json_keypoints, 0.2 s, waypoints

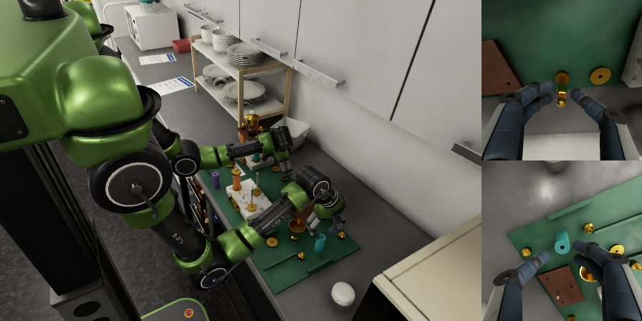R 577 -230 1113, 1 0 -100, -96 29 0, 34, tips 0 -26 146, 12 25 147, -12 25 147. L 673 121 1066, 25 -6 -97, 25 97 0, 26, tips 0 22 145, 12 -21 147, -12 -21 147. Base. Camera 82 -623 1856, 36 70 -62, 89 -46 -1
{"right": {"points": [576.7, -230.0, 1233.0, 603.2, -237.7, 1113.1, 551.5, -222.0, 1112.8], "thumb": [0.0, -26.1, 145.7], "index": [11.5, 24.8, 146.7], "middle": [-11.5, 25.2, 146.8]}, "left": {"points": [642.9, 128.7, 1181.8, 678.8, 143.3, 1065.9, 667.4, 98.8, 1065.9], "thumb": [0.0, 22.2, 145.5], "index": [11.5, -20.9, 147.0], "middle": [-11.5, -20.9, 146.6]}, "base": [0.0, 0.0, 0.000]}

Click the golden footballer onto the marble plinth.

{"right": {"points": [576.7, -229.9, 1233.0, 603.1, -237.6, 1113.1, 551.6, -222.0, 1112.8], "thumb": [0.0, -25.7, 145.7], "index": [11.5, 25.4, 146.7], "middle": [-11.5, 25.4, 146.8]}, "left": {"points": [642.9, 128.9, 1181.9, 677.4, 138.4, 1066.0, 668.7, 104.1, 1065.9], "thumb": [0.0, 17.2, 145.5], "index": [11.5, -15.0, 147.0], "middle": [-11.5, -15.9, 146.7]}, "base": [0.0, 0.1, 0.000]}
